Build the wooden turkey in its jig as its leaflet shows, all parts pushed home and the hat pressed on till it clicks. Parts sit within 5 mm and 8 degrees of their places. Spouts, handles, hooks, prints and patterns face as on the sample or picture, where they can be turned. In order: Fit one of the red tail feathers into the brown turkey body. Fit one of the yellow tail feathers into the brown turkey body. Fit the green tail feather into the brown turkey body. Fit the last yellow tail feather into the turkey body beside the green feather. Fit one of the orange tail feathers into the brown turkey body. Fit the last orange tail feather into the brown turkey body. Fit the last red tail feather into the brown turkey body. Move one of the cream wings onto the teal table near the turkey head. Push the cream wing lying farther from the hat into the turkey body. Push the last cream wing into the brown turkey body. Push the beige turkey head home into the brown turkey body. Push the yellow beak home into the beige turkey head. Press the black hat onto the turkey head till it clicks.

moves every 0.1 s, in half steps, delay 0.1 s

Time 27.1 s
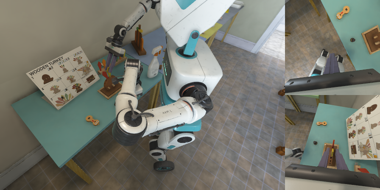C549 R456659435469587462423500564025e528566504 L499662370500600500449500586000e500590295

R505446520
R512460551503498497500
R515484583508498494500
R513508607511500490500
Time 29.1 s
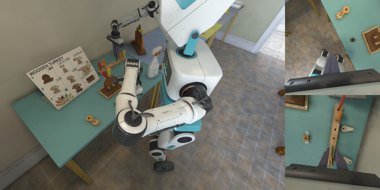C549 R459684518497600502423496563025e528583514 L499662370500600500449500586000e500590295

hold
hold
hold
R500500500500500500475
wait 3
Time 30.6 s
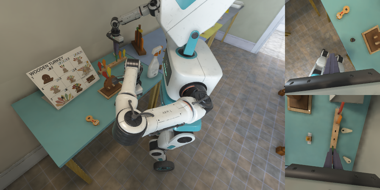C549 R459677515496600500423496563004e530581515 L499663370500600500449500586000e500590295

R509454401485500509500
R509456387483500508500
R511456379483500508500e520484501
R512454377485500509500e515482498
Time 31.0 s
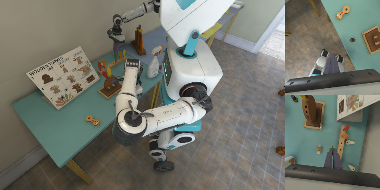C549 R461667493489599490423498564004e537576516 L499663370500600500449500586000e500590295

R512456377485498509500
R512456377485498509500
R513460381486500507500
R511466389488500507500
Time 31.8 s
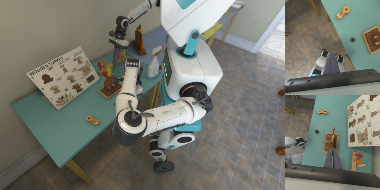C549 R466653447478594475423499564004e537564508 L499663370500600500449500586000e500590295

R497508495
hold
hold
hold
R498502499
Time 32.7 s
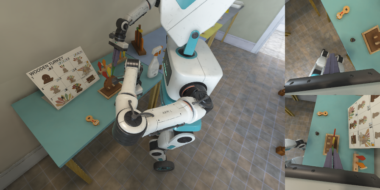C549 R465656446477593473424500564004e535565507 L499662370500600500449500586000e500590295

R497518495
R495520495
R495524495
R493526494
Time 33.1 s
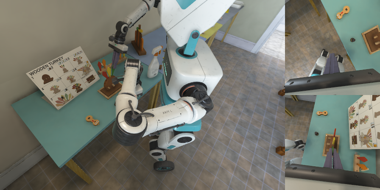C549 R464660444477593472423500564004e533565506 L499662370500600500449500586000e500590295

R493524494
R497518495
R497518497
R497520497
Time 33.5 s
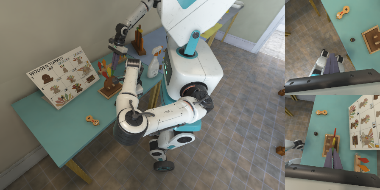C549 R463662444476593473424500565004e530565505 L500662370500600500450500586000e500590295

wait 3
R497516497
R498512499
R498508499
R500504500500500500521
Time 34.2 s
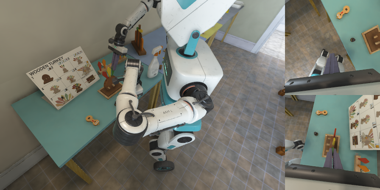C549 R463662444477593472424500564004e530565505 L500662370500600500449500586000e500590295

R500502500
hold
hold
hold
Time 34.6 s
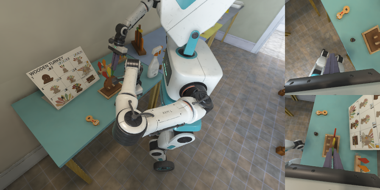C549 R463662444477593472424500564017e530565505 L499662370500600500449500586000e500590295

hold
R500498500
R501490502
R506476508
R511460520500502500500
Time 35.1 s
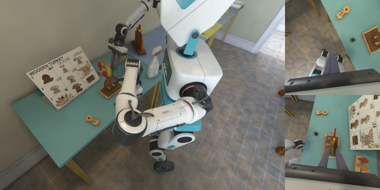C549 R463662444477593472424500564025e531565505 L499662370500600500449500586000e500590295

R514452535501504498500
R513462559505508497500
R513480586507512498500
R511500606511512497500
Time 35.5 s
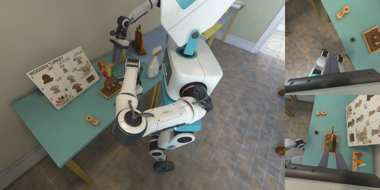C549 R466653452476594474426500567025e540565510 L499662370500600500449500586000e500590295

R511514617514510493500
R510524620519506492500e527528524
R511528623519504491500
R511530623520502489500
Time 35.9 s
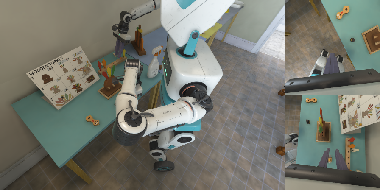C549 R468654476478596485430496572025e549571517 L499663370500600500449500586000e500590295

R511532623520500487500
R512534621520496487500
R512534621518494486500
R512534619514492485500
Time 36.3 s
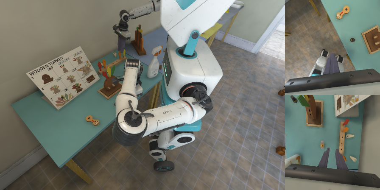C549 R471661503487599498430493571025e551576520 L499662370500600500449500586000e500590295

R511536615510490486500
R510538602504490491500
R509542585501492496500
R505548559501496498500
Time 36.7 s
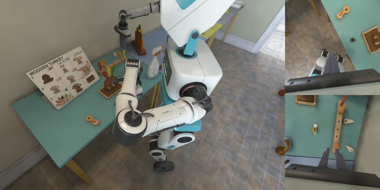C549 R473669527497600503424495565025e548581522 L499663370500600500449500586000e500590295

R501552535500498500500
R498550516500498500500
R499544504
R500532500
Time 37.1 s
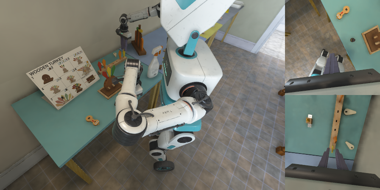C549 R474679536497600502423497563025e545587523 L499663370500600500449500586000e500590295

R498518499
R498508499
hold
hold
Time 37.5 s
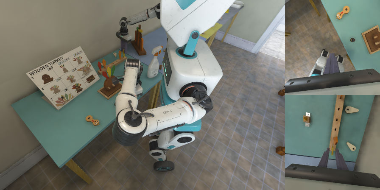C549 R474685536498600502422497563025e544588523 L499662370500600500449500586000e500590295

R500500500499500502475
hold
R500500500500500500500
R500500500
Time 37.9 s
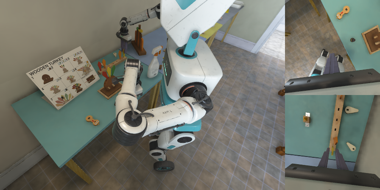C549 R474685536497600502422496563017e544588523 L499662370500600500449500586000e500590295

hold
hold
R500498500
R500490500
R501480498
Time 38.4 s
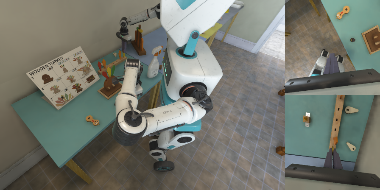C549 R474685536497600502422496563004e544588523 L499663370500600500449500586000e500590295

R503466490498498499500
R506456477498494499500
R508454444496488501500
R509458418493484502500
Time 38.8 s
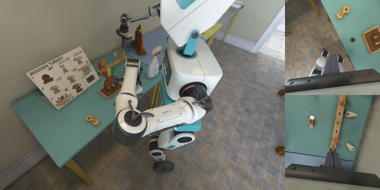C549 R475677533496600501420496561004e547586523 L499663370500600500449500586000e500590295

R508464399492486508500
R505470388488490513500
R500472382485496517500
R494474381480500520500
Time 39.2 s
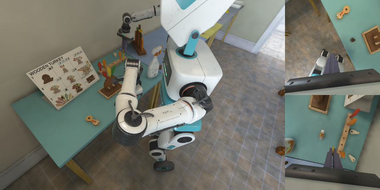C549 R476669510488599494416493553004e555585524 L499663370500600500449500586000e500590295

R492476380474504522500
R491476378470508521500
R491474378464508519500
R492476380462506519500
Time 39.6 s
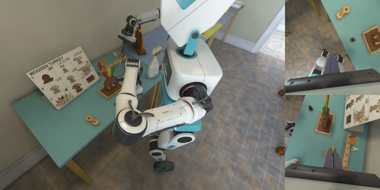C549 R474663483472593476419491558004e562589526 L499662370500600500449500586000e500590295

R492480388462506517500
R492486403465506514500
R493494426473504509500
R493502448482500506500
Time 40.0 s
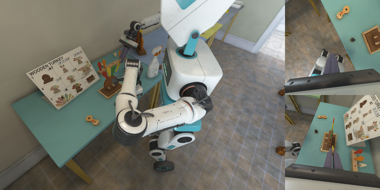C549 R473659460461580455423498564004e564594528 L499663370500600500449500586000e500590295

R495506472491500502500
R494506490
R497504497
hold
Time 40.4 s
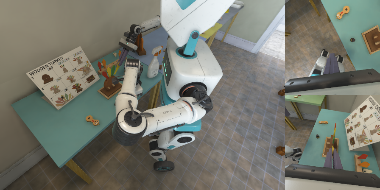C549 R472660454459577450423500564004e562600528 L499663370500600500449500586000e500590295

hold
R500502500
R499504498499500502500
R497508495498500501500
R496510493
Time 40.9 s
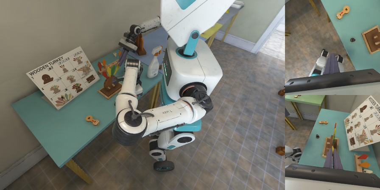C549 R472661454459576450423500564004e562601529 L499663370500600500449500586000e500590295

R494512492498500499500
R494514492
R492518490
R489522487e485590494
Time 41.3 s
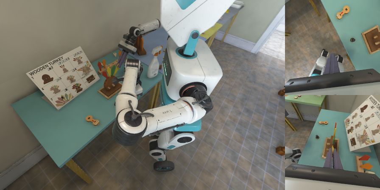C549 R470663452459576449423501564004e560608529 L499662370500600500449500586000e500590295

R489522487e484586490
R490520489e488560491
R492514492
R494516492
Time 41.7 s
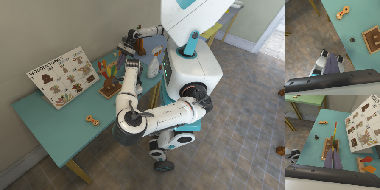C549 R469667450459575449423501564004e557623527 L499662370500600500449500586000e500590295

hold
hold
hold
R495514495
R497510497
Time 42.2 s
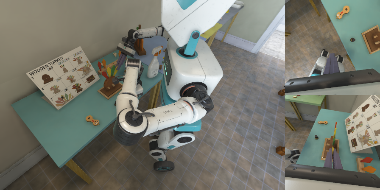C549 R468667450459575449423501564004e557625527 L500662370500600500449500586000e500590295

R499506498
R500504500500500500521
R500502500
hold
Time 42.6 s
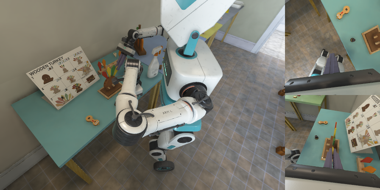C549 R468667450459575449423501564004e557624527 L499663370500600500449500586000e500590295

hold
hold
hold
hold
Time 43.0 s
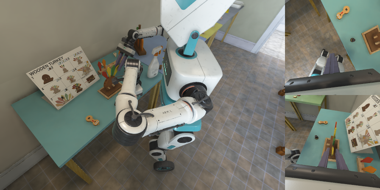C549 R468667450459575449423501564025e557624527 L499662370500600500449500586000e500590295

R504490507
R510480515
R516472525502500499500e518378509 L500500500
R516470533505500495500e517354498
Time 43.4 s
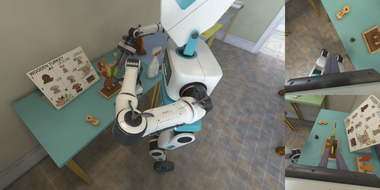C549 R470664452459576449423501563025e559617528 L499662370500600500449500586000e500590295

R509470552510502494500
R502482579518500486500
R495496606528500480500e489480495
R491512622533502476500e471464490
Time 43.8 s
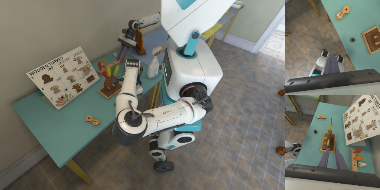C549 R471659466465584458423500564025e562594528 L499662370500600500449500586000e500590295

R487518627534502474500e459444483
R487522627531500475500
R487528629529500477500
R487528629525500477500
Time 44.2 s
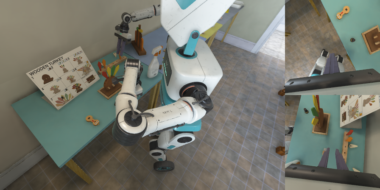C549 R468663494482596480423499564025e554585524 L499662370500600500449500586000e500590295

R488530623522498479500
R491534613518498480500
R493540597513500483500
R494548571509500488500
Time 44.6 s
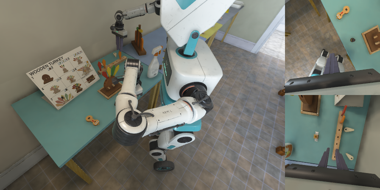C549 R466670520498600494422503563025e541580519 L499662370500600500449500586000e500590295

R497554545506500493500
R499552520
R500546506
R500532500
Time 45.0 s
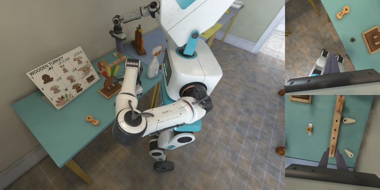C549 R465681528503600497423505563025e532585517 L499662370500600500450500586000e500590295

R500518500
R500508500
hold
hold
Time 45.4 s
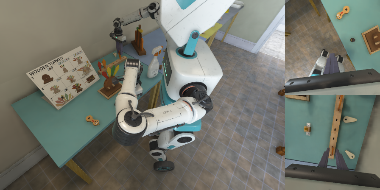C549 R465685528503600497423504563025e531587517 L499662370500600500449500586000e500590295

R500500500500500500475
hold
hold
hold
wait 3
